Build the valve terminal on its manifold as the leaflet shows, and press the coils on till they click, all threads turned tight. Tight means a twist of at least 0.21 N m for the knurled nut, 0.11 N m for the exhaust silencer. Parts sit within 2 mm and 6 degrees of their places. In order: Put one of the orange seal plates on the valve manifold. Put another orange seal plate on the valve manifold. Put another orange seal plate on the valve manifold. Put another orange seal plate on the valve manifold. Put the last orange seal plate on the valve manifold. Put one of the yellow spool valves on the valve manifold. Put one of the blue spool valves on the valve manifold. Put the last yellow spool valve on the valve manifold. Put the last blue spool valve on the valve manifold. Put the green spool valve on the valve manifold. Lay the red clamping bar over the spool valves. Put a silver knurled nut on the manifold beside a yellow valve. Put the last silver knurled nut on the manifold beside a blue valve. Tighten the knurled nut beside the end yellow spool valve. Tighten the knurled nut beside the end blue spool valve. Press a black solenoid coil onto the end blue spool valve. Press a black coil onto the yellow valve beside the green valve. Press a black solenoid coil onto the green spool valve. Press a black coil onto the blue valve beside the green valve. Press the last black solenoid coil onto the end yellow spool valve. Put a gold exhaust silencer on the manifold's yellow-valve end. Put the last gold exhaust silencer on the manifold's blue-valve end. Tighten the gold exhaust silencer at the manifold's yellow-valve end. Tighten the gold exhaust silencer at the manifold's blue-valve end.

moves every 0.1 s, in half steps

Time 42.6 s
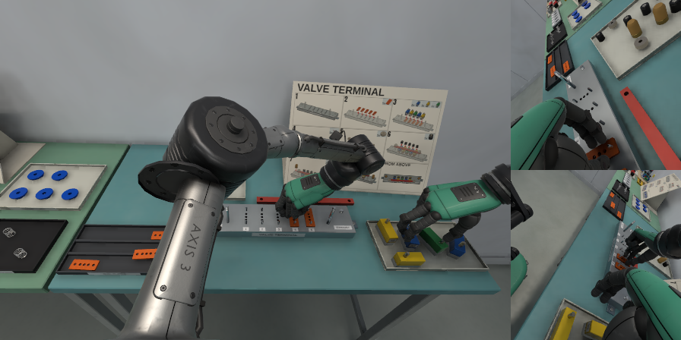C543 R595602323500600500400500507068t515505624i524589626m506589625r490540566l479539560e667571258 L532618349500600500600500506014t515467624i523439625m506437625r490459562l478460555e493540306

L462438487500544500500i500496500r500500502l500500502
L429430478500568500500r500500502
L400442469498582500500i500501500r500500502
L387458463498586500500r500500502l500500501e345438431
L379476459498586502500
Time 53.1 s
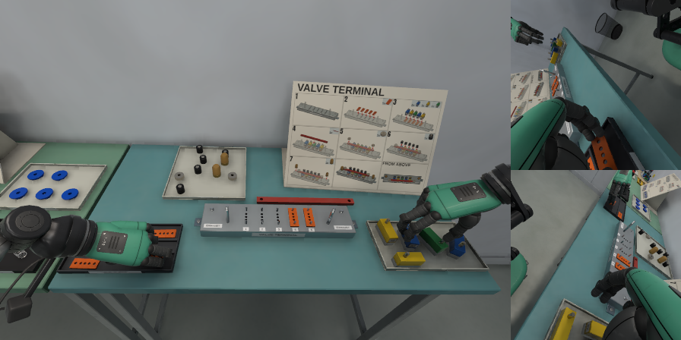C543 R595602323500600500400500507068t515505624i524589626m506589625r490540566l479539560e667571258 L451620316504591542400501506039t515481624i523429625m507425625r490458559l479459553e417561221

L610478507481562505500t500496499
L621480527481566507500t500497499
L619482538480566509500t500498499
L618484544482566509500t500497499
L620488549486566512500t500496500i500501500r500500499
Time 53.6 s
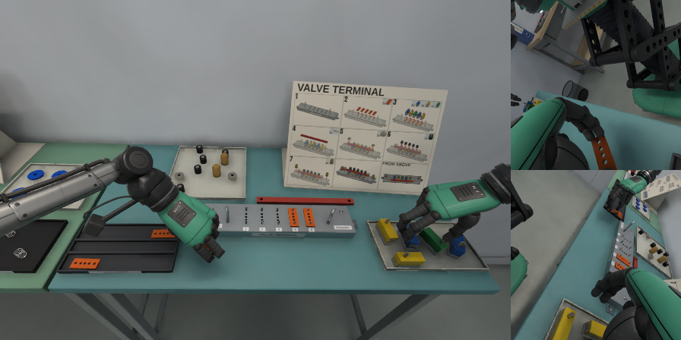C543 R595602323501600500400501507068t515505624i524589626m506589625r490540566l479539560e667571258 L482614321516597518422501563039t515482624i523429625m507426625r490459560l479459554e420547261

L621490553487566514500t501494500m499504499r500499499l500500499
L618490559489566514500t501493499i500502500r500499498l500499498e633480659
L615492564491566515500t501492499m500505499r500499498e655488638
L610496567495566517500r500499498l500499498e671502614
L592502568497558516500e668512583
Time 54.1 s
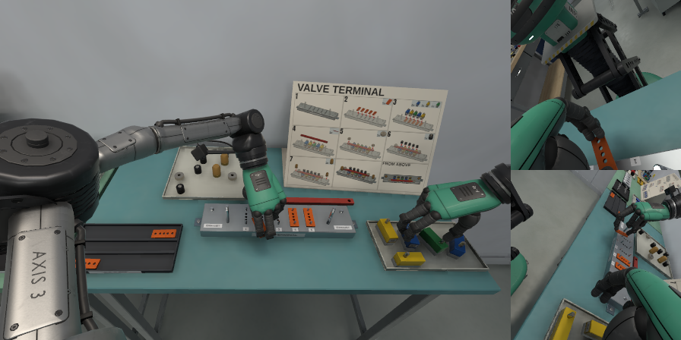C543 R595602323501600500400501507068t515505624i524589626m506589625r490540566l479539560e667571258 L509612335509600502465502594037t515480624i523431625m506425625r490458557l478459552e456543299

L568506564500548514500
L538510549503532509500r499500499
L515514529503518507500
L500510514504508503500
Lt500495499
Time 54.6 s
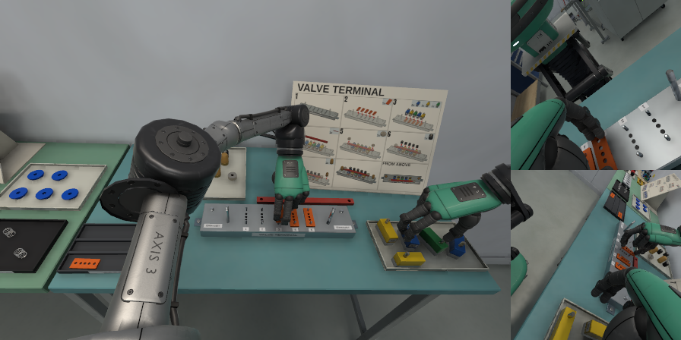C543 R595602323500600500400500507068t515505624i524589626m506589625r490540566l479539560e667571258 L521615347500600499497501600037t515480624i523431625m507425626r489457556l478458551e481548307

Lt500498500i500498500m499504499
L500500500t500499500r500500502l501501502
Li500498500r500501503
L501502496500498502500l501501503
L499502494497498504500
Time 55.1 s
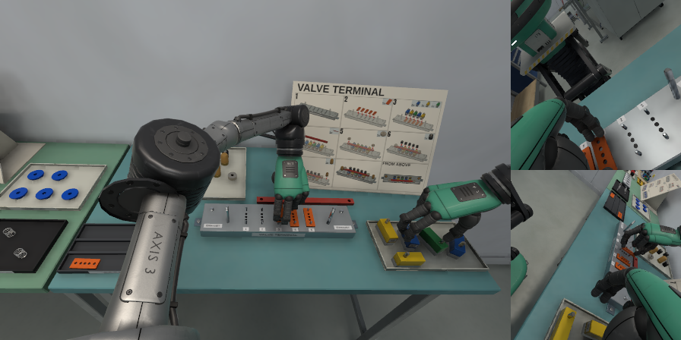C543 R595602323500600500400500507068t515505624i524589626m506589625r490540566l479539560e667571258 L521615347500600500497500600039t515481624i523429625m506426625r490458559l478459553e480548307

L499504496
hold
L500506500
L500508500t500497499r500500501
L500514500
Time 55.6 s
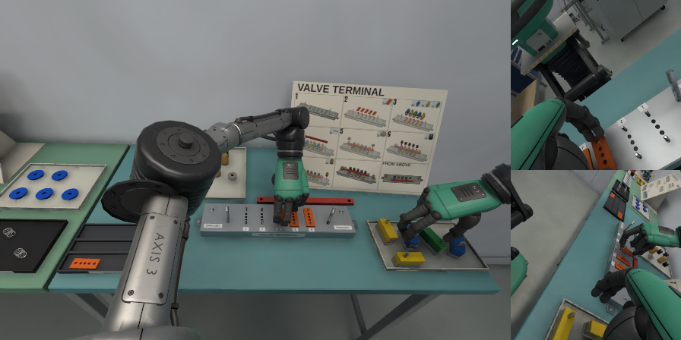C543 R595602323500600500400500507068t515505624i524589626m506589625r490540566l479539560e667571258 L521615346499600498496501600039t515482624i523429625m506426625r490458559l479459554e481549307

L500518500t500496499
L500524500t500494499i500501500r500500499l500500499
L500528502t500493499m500503499r500500498
L500530502t501491500m500503500r500499497l500499498
Lt501490499i500501501m500504500l500499498
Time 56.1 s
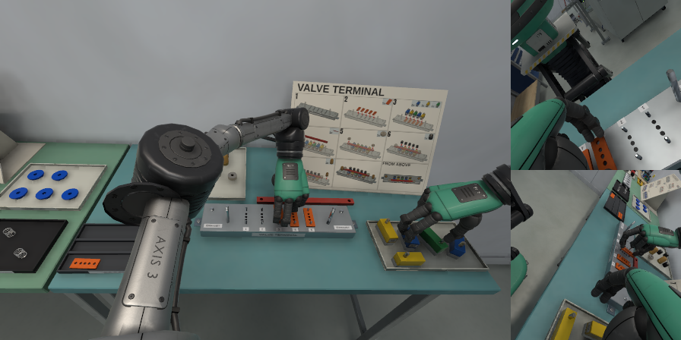C543 R595602322500600501400500507068t515505624i524589626m506589625r490540566l479539560e667571258 L521616346499600498496502600039t515483624i524430624m506427624r490458558l478459553e481549307

Lr500499498
hold
L500526502l500500499
L500516502
L500506502
L500496502
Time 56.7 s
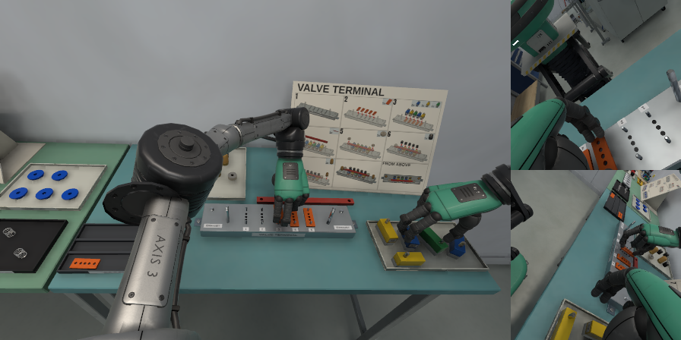C543 R595602323500600500400500507068t515505624i524589626m506589625r490540566l479539560e667571258 L521615346499600498496502600039t516483624i524430625m506427625r490457556l478459551e481549307

L500490502e496484497
L498490500
L500494498502500500500t500495500i500499500m500504499
L500498500t499498500i500498500m500503499r500500501l501500501
Lr500501502l501501502
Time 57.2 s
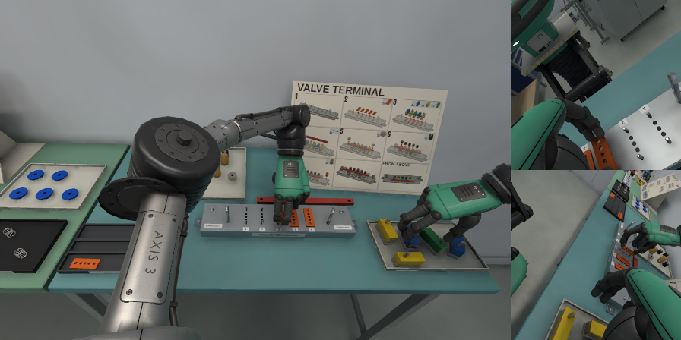C543 R595602323500600500400500507068t515505624i524589626m506589625r490540566l479539560e667571258 L521614346498600499496501600038t516481624i524431625m506425626r490457556l478459551e481547307

Ll501501503
L498502500500502500500r500501502
L498504500500506500500
L498506500
L500508500
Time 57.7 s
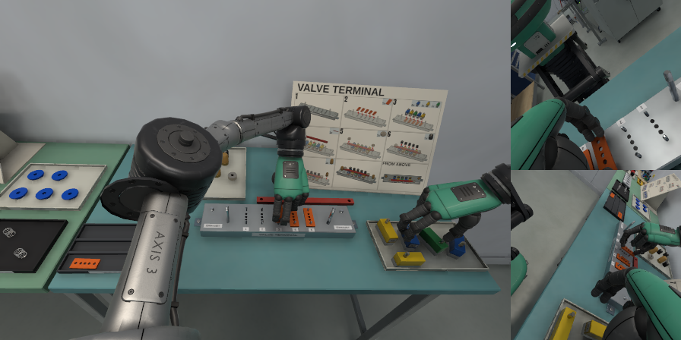C543 R595602323500600500400500507068t515505624i524589626m506589625r490540566l479539560e667571258 L521615347498600499499501600039t515481624i524429625m506426625r490458559l478460554e481548307

L500508500
L500510498
L500512500
L500514500r500500501
L500514500
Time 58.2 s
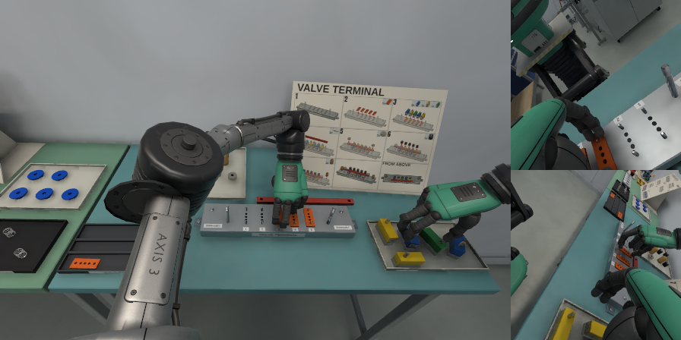C543 R595602323500600500400500507068t515505624i524589626m506589625r490540566l479539560e667571258 L521617347498600499499501600039t515481624i524429625m506425625r490458560l478460554e481549307

L500514500
Lt500496499
Lt500495499m500504499r500500499
Lt500493499i500501500r500500498l500500499
Li500502500m500505499r500499497l500499498
Lt500494499i500501500m500504499r500500498
